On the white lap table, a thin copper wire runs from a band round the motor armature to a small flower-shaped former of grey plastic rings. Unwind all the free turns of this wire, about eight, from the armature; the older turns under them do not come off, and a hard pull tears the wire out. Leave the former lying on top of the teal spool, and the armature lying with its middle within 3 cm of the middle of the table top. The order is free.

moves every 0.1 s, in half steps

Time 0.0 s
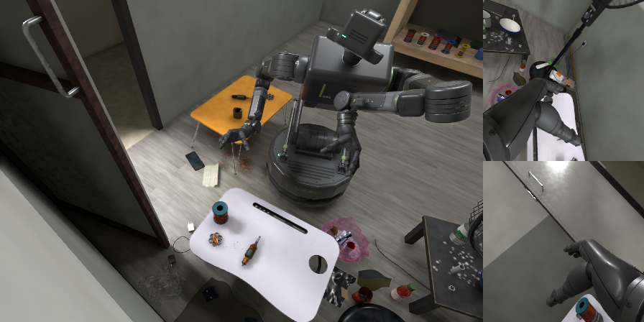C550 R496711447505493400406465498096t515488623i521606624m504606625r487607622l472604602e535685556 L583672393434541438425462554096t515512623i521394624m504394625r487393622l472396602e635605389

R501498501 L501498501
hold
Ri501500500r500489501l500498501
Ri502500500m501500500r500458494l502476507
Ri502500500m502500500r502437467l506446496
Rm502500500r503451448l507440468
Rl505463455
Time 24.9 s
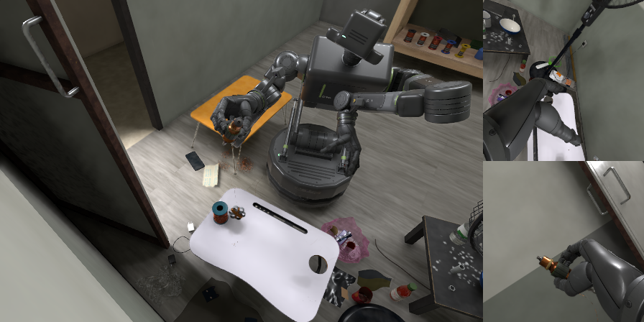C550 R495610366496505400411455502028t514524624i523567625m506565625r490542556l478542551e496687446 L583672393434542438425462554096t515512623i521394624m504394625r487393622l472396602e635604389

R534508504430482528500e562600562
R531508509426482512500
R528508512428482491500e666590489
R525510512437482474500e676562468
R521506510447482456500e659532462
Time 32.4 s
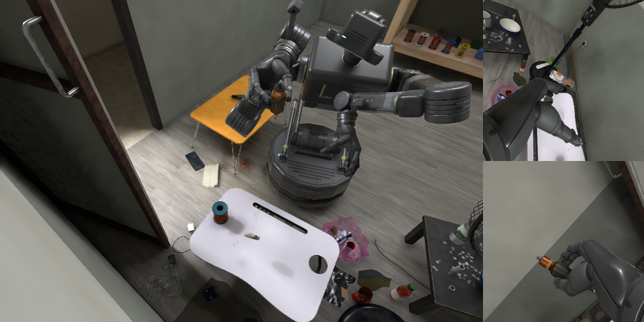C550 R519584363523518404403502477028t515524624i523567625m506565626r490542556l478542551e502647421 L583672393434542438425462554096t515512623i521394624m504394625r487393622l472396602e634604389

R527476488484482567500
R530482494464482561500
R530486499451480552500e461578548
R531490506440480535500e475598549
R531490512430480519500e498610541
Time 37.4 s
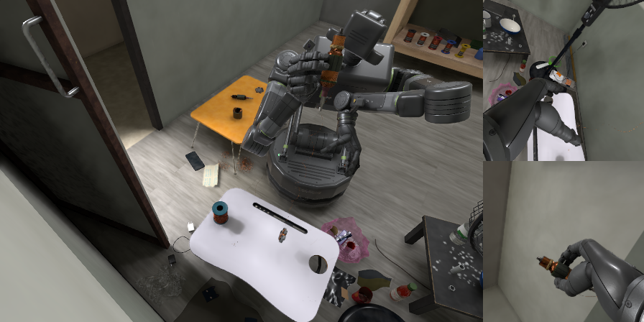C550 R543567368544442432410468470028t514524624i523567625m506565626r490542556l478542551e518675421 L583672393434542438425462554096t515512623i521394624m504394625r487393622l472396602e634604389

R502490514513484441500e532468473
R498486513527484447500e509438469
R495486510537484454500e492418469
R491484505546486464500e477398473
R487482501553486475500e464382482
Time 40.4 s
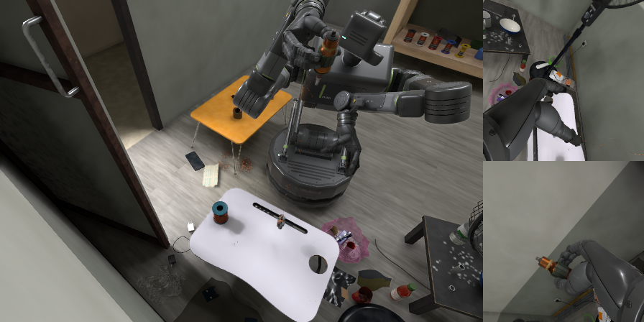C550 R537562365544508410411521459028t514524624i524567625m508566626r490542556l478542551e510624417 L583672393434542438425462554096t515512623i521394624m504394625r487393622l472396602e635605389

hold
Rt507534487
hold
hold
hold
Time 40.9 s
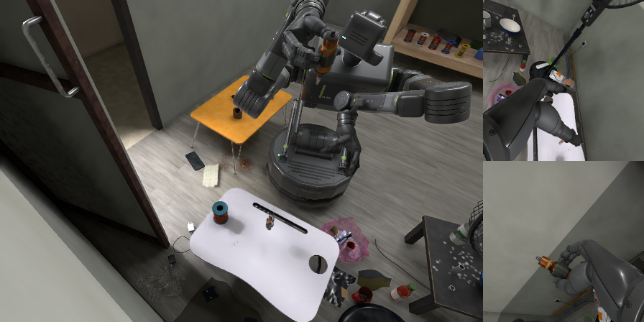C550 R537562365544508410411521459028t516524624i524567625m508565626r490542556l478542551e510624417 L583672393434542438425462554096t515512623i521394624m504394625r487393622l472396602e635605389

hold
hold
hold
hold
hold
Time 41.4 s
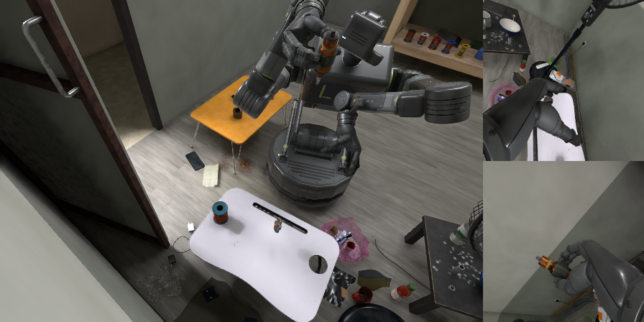C550 R537562365544508410411521459028t516524624i524567625m508565626r490542556l478542551e510624417 L583672393434542438425462554096t515512623i521394624m504394625r487393622l472396602e635605389

hold
hold
hold
hold
hold
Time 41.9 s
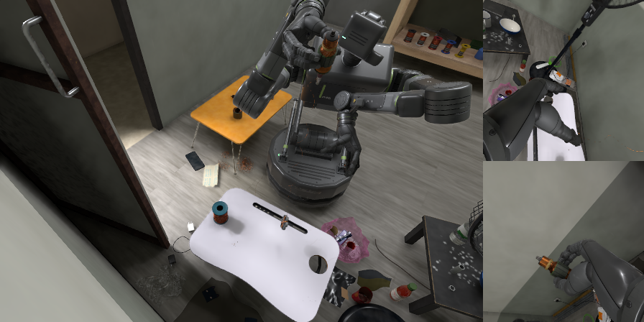C550 R537562365544508410411521459028t516524624i524567625m508565626r490542556l478542551e510624417 L583672393434542438425462554096t515512623i521394624m504394625r487393622l472396602e635605389

hold
hold
R509494495502494523500
R516490491505488543500
R522490488499484557500
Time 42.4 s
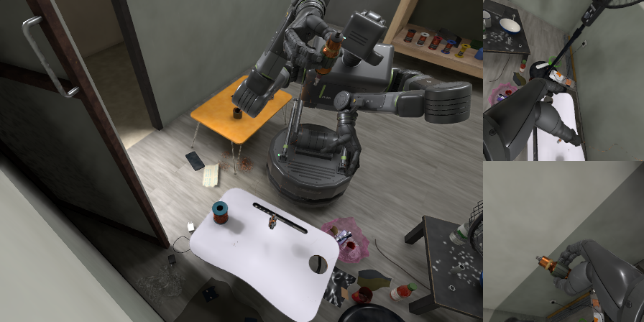C550 R539562364545515412411511456028t516524624i524567625m508565626r490542556l478542551e509623418 L583672393434542438425462554096t515512623i521394624m504394625r487393622l472396602e635605389

R526490492487484556500e473508515
R527496494476484553500e464532515
R528496498468486547500
R527500502457486538500
R527500505450484528500
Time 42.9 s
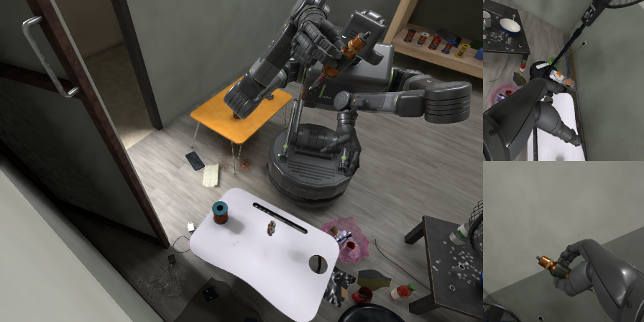C550 R545561362548517414421466449028t516523624i524567625m508565626r490542556l478542551e502629421 L583672393434542438425462554096t515512623i521394624m504394625r487393622l472396602e635604389

R525502509444484517500
R524502513442484506500
R524504516441484493500e507612504
R521506516444484482500
R518506516451484472500
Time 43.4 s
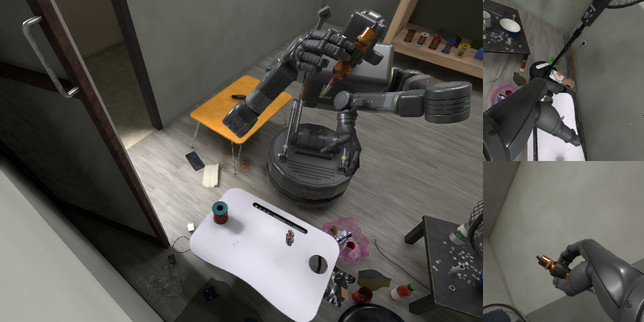C550 R550561365557480421427443462028t517523624i524567625m508565625r490542556l478542551e501653422 L583672393434542438425462554096t515512623i521394624m504394625r487393622l472396602e635604389

R515506516459484462500
R512506516467484454500e590586481
R509504516477486447500e582562485
R507502516492486445500e564530486
R504498516503486442500e551504482
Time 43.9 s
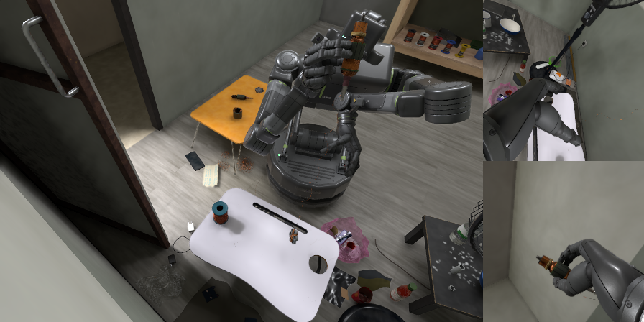C550 R551562369551442436414464464028t517523624i524567625m508565625r490542556l478542551e520670418 L583672393434541438425462554096t515512623i521394624m504394625r487393622l472396602e634604389

R502498514514484445500e532478478
R500496511525484448500e513454476
R497494508536484457500e495428477
R496490507545486466500e485410478
R494490503553486477500e481402483
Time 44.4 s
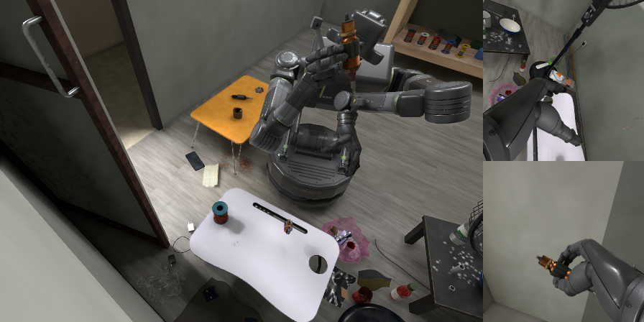C550 R550562371535440428413508451028t517523624i524567625m508565625r490542556l478542551e523658413 L583672393434541438425462554096t515512623i521394624m504394625r487393622l472396602e634604389

R493488498557486487500e475394491
R494486494558486500500e459390503
R496486493555486511500t503534488e447390517
R499486490552486525500e441396528
R502484487547484535500e447406534
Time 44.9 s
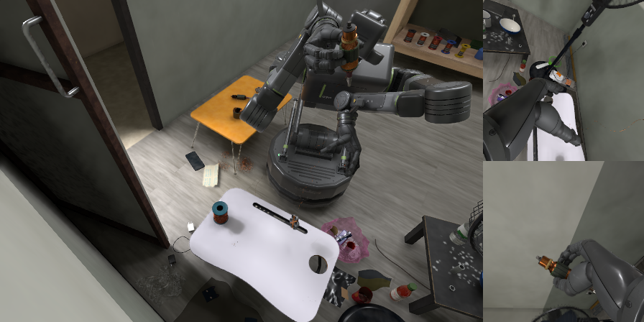C550 R549562368544477413418530451028t516523624i524567625m508565625r490542556l478542551e514633414 L583672393434541438425462554096t515512623i521394624m504394625r487393622l472396602e634604389

R505484487538484543500e461422532
R509486486530484549500e477440525
R516488485516486554500
R522488485504486557500
R523490489491486558500
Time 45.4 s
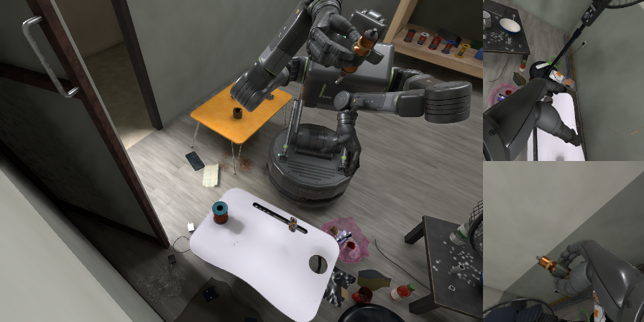C550 R552561364554516418416507446028t516523624i524567625m508565625r490542556l478542551e508619420 L583672393434542438425462554096t515512623i521394624m504394625r487393622l472396602e634604389

R524490494482484553500
R526494498469484549500
R523496501459486541500
R523500503451486530500e464566509
R518500508446486518500
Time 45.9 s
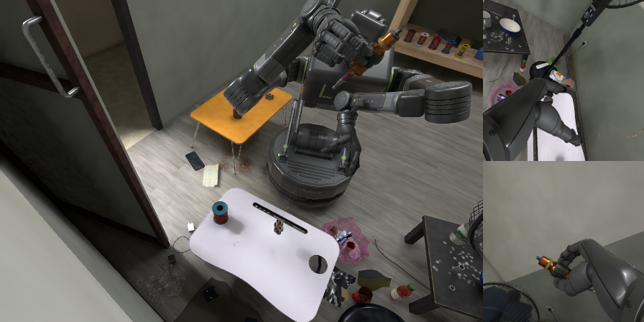C550 R557560363557516419428462442028t516523624i524567625m508565625r490542556l478542551e502626422 L583672393434542438425462554096t515512623i521394624m504394625r487393622l472396602e634604389

R515504510443486507500
R512506513442486497500
R511506514444486484500
R511506517447486473500
R508506517456486462500e563616479
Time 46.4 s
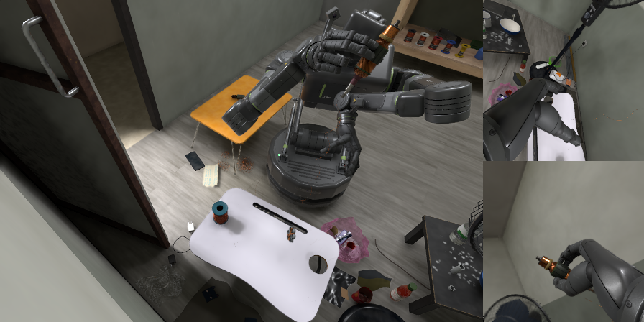C550 R560561366565478427431442457028t516523624i524567625m508565625r490542556l478542551e502650421 L583672393434542438425462554096t515512623i521394624m504394625r487393622l472396602e635604389

R507506516464488457500e580606479
R503502511478492468500e561570486
Rt505535487i498485496e534534492
hold
hold
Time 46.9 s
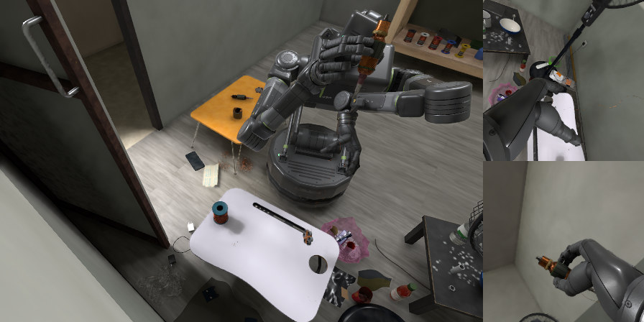C550 R560561369562454436422450461028t516523624i525567625m508565625r490542556l478542551e513664419 L583672393434542438425462554096t515512623i521394624m504394625r487393622l472396602e634604389

hold
hold
hold
hold
hold
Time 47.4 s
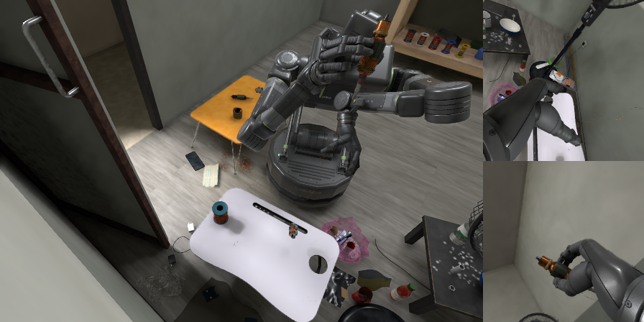C550 R560561368562454436422450461028t516523624i525567625m508565625r490542556l478542551e513664418 L583672393434542438425462554096t515512623i521394624m504394625r487393622l472396602e634604389

hold
R503502503506500497500
R506508503510500496500
R506512503514500495500e497496500
R507512502514500495500e491490503
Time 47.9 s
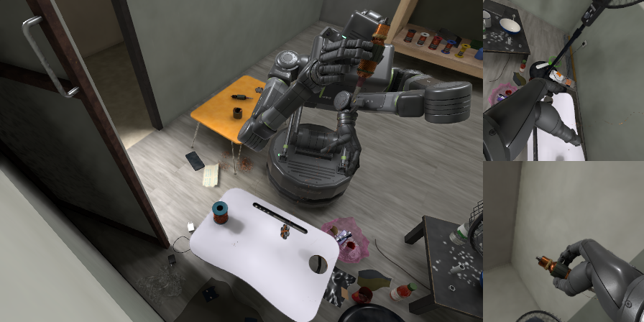C550 R560563368561456434421454459028t516523624i525567625m508565625r490542556l478542551e513664418 L583672393434542438425462554096t515512623i521394624m504394625r487393622l472396602e635604389

R506512503516500493500e486486502
R506512503516500493500e490486501
R506514503516500493500e494492500
R507514502514500495500e500496497
R507514502514500495500
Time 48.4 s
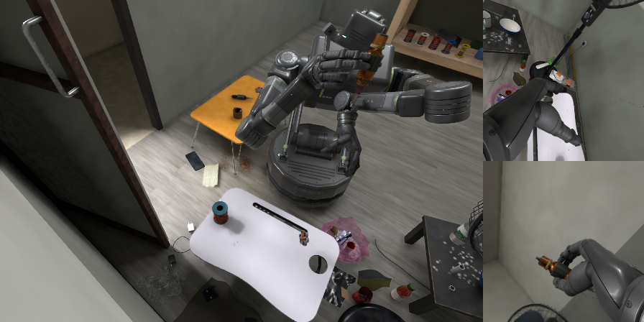C550 R561568368558461428419464454028t516523624i525567625m508565625r490542556l478542551e511661418 L583672393434542438425462554096t515512623i521394624m504394625r487393622l472396602e634604389

R506514500516500493500
R506512503516500493500
R507512504516500493500
R506512503514500495500e500492497
R506514500514500495500t504535487m497483492e492486500
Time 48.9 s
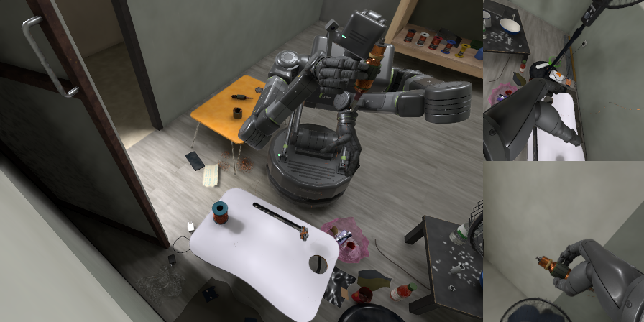C550 R562572368556468424418474450028t516523624i525567625m508565625r490542556l478542551e514659417 L583672393434541438425462554096t515512623i521394624m504394625r487393622l472396602e635604389

R504514502514500495500e487482501
R504514502517500495500e492484500
R506514503517500495500e499488499
R506516503514500495500m501484493e504496499
R506524503510500496500e503514503
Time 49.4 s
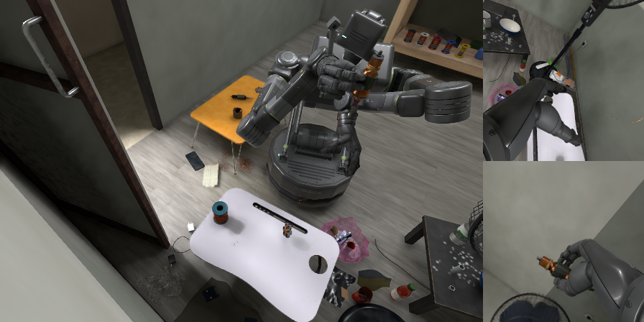C550 R563577368555475420417485447028t515523624i524567625m505565625r490542556l478542551e512656416 L583672393434541438425462554096t515512623i521394624m504394625r487393622l472396602e634604389

R503534500e497532508
R500544500e493544515
R501548501e490552518
R501550501e499560520
R503552503
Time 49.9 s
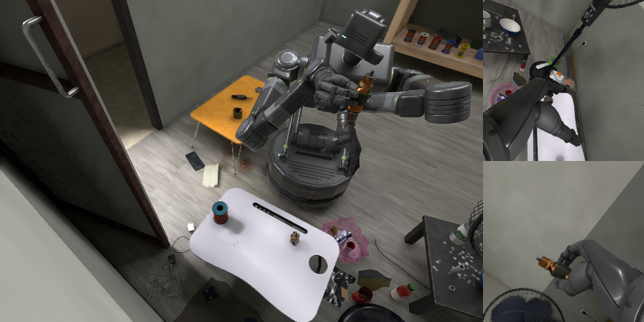C550 R563587368555477420416487447028t515523624i525567625m507565626r490542556l478542551e512665419 L583672393434542438425462554096t515512623i521394624m504394625r487393622l472396602e634604389

R501560501
R501568501
R502576496e488570545
R503582492e487570551
R503588489e487572559
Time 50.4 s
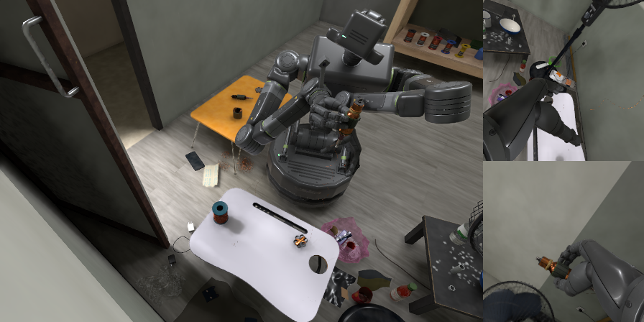C550 R563604367555476420416487447028t515523624i525567625m507565626r490542556l478542551e511680428 L583672393434542438425462554096t515512623i521394624m504394625r487393622l472396602e635604389

R503594489e490574565
R502596493e491570569
R501592499e493562568
R501560501e495540547
Re498516521
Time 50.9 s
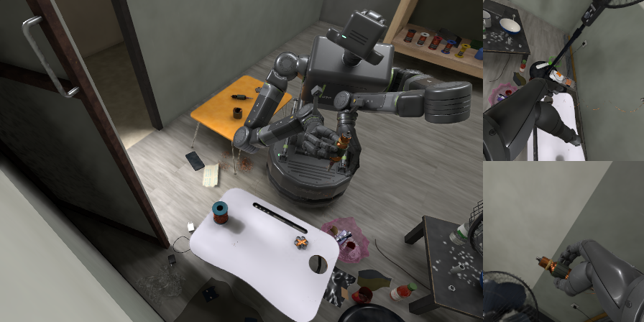C550 R563626365555477420416487447028t515523624i525567625m507565626r490542556l478542551e509696443 L583672393434542438425462554096t515512623i521394624m504394625r487393622l472396602e635604389

R501498501
hold
hold
hold
hold
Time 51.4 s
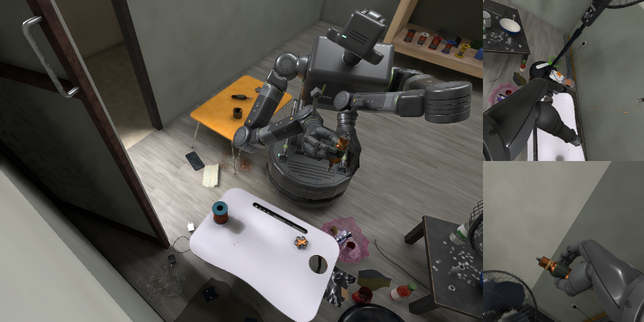C550 R563627365555477420416487447028t515523624i525567625m507565626r490542556l478542551e509696443 L583672393434542438425462554096t515512623i521394624m504394625r487393622l472396602e635604389

hold
R501496501
hold
hold
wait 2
R501522501504498507500
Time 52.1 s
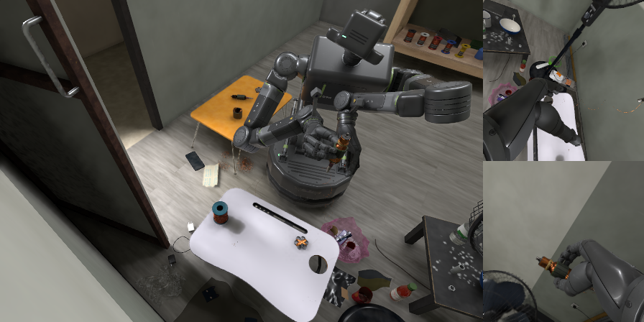C550 R563627365555477420416487447028t515523624i525567625m507565626r490542556l478542551e509696443 L583672393434542438425462554096t515512623i521394624m504394625r487393622l472396602e635604389

R499552501511496517500e462502536
R499584501516492526500t506535487i497484495m498483493e443498554
R497596503519492532500e439492558
R499604501520490533500e442490558
R496604501522490535500e446484554
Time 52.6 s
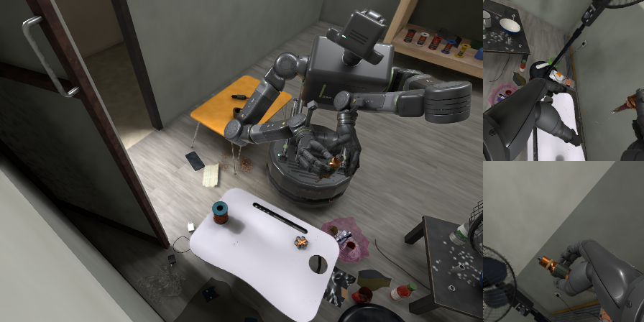C550 R562646365562498421423478440028t516523624i523567625m504565626r490542556l478542551e498695454 L583672393434542438425462554096t515512623i521394624m504394625r487393622l472396602e635604389

R494606500522490535500e449480548
R490606501520490536500e454476541
R487606501522490535500e458476537
R484606501522490535500e462474530
R482606501522490535500e467472526
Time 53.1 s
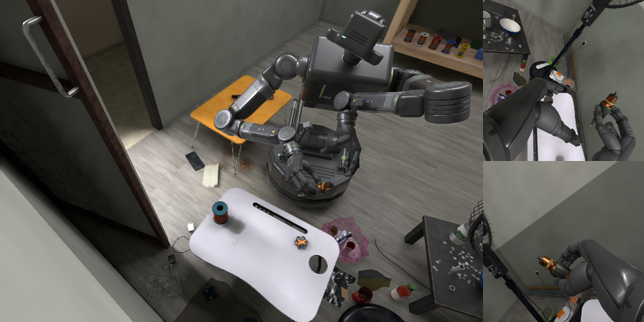C550 R560674365564529429436469430028t516523624i523567625m504564626r490542556l478542551e487690465 L583672393434542438425462554096t515512623i521394624m504394625r487393622l472396602e635604389

R479606501522490535500e471472519
R473606501523490536500e474472516
R467606501522492537500e477474511
R463606502520492536500t503535487m501485493e479474507
R462608503522490535500
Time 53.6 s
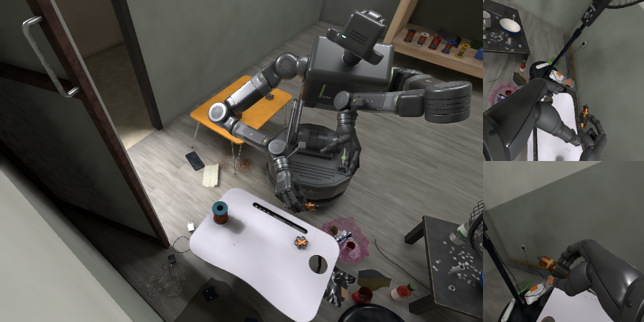C550 R553701366556558441451466420028t516523624i523567625m505564626r490542556l478542551e481684468 L583672393434542438425462554096t515512623i521394624m504394625r487393622l472396602e635604389

R458606502522490535500
R455604502522490535500
R450604503520492533500e493484490
R449602504520492533500e495484486
R450602503519492532500e500492483
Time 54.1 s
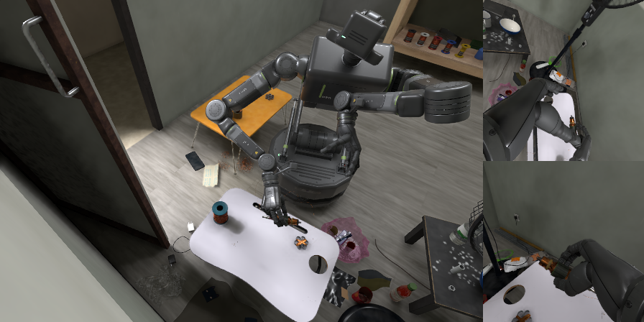C550 R541728366541581457467469411028t515523624i523567625m506565626r490542556l478542551e479680468 L583672393434542438425462554096t515512623i521394624m504394625r487393622l472396602e635604389

R453602503519492529500e508502482
R457606505516492526500e515510481
R459608503515494524500e520516478
R462608503514494523500e525524477
R466604502511496520500e529530478
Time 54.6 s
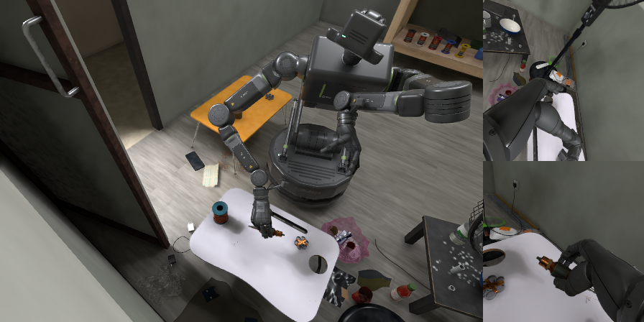C550 R530755367525592471478476405028t515523624i523567625m506565626r490542556l478542551e482683463 L583672393434542438425462554096t515512623i521394624m504394625r487393622l472396602e635604389

R472586502509496516500
R480562502507498513500
R489532503
hold
R499496501500500500500
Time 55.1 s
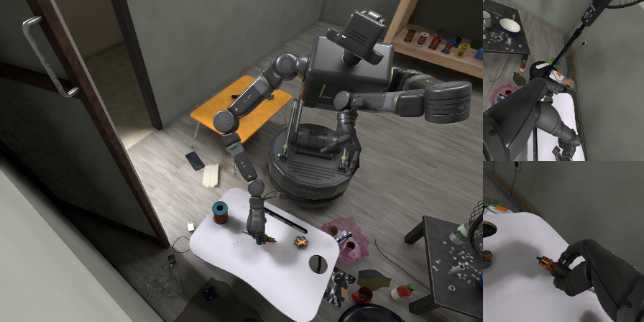C550 R525769368517596476482479404028t515523624i523567625m506565626r490542556l478542551e487688461 L583672393434542438425462554096t515512623i521394624m504394625r487393622l472396602e635604389

hold
R500494500
hold
R500504500
R500520500499500499500
R500534500500500497500
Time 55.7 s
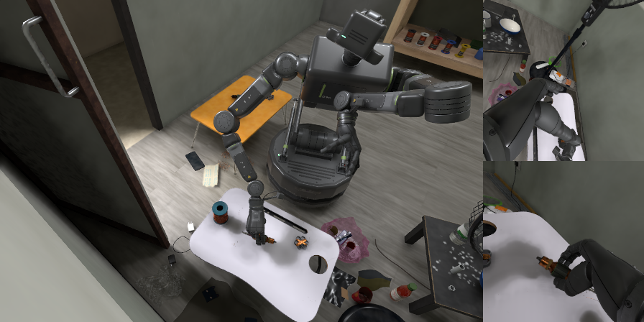C550 R525771368518595476482479404028t515523624i523567625m506565626r490542556l478542551e488688461 L583672393434542438425462554096t515512623i521394624m504394625r487393622l472396602e635604389

R501540501
R500534500499500499500
R501526501
R500514500
hold
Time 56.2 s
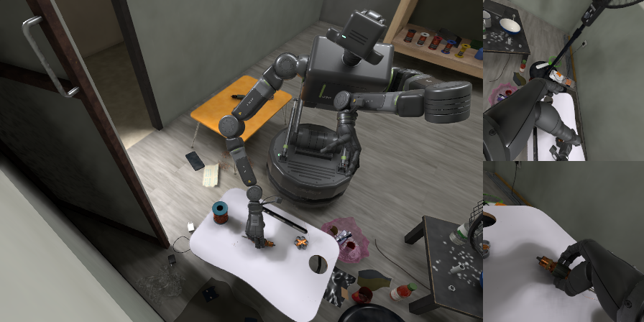C550 R525779368519595476482479404028t515523624i523567625m506565626r490542556l478542551e493694462 L583672393434542438425462554096t515512623i521394624m504394625r487393622l472396602e635604389

hold
Rt503535487
hold
R501496501t502527492i499488496m500488495
Rt501509498i500496499m500496498
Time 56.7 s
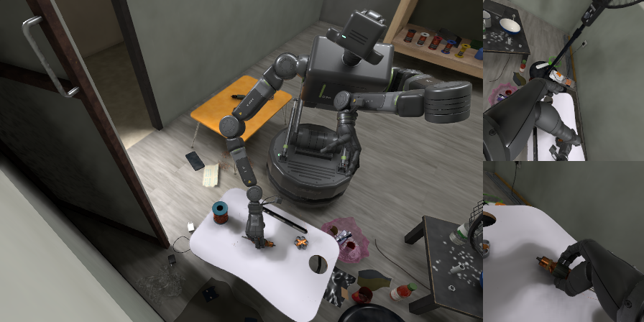C550 R525780368519595475482479404028t515523624i524567625m506565626r490542556l478542551e493695462 L583672393434542438425462554096t515512623i521394624m504394625r487393622l472396602e635604389

Rt501499500i500501500m499500500
Rt501499500i499501500m499501500
Rt500499500i499502500m500501500
Rt500499500i500502500m500502500
Rt500496500i500505500m500507500r500499501l500499501
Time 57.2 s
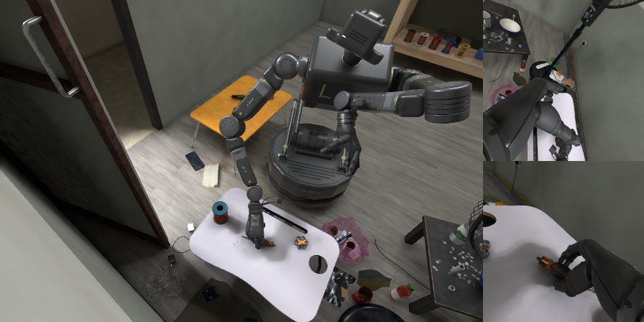C550 R525779367519595475482479404034t515520624i523570625m506568626r490542556l478542551e493695462 L583672393434542438425462554096t515512623i521394624m504394625r487393622l472396602e635604389

Rt500495500i500507500m500509499r500497503
Rt500497500i500505500m500506499r500498506l500499504
Rt500499500l501499504
R500494500t500501500r500500503l501499506
R500476503r500500502
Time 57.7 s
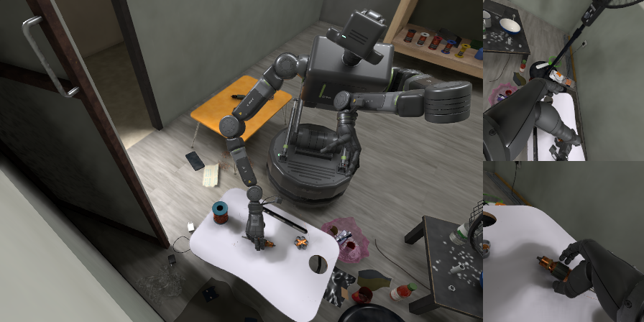C550 R525779368519595475482479404044t515517624i523576625m506576625r490540562l479540556e493695462 L583672393434542438425462554096t515512623i521394624m504394625r487393622l472396602e635604389

R504454507r500500502l500499504
R515430507501506499500r500500502l500500502e465460495
R530422508503514497500r500500502l500500501e472462491
R548436504504526496500r500500502
R561462503506532494500
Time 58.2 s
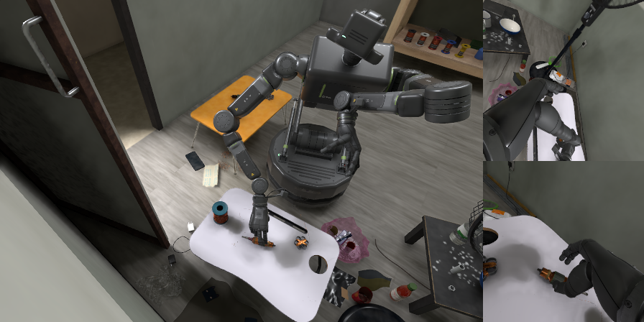C550 R529766369518595475473480406044t515517624i523576625m506576625r490540565l478539559e487688461 L583672393434541438425462554096t515512623i521394624m504394625r487393622l472396602e635604389

R572482503507536493500
R572486500507538493500
R574488499507538493500e556538466
R572492500507538496500e565538463
R572498500507538496500e573538464
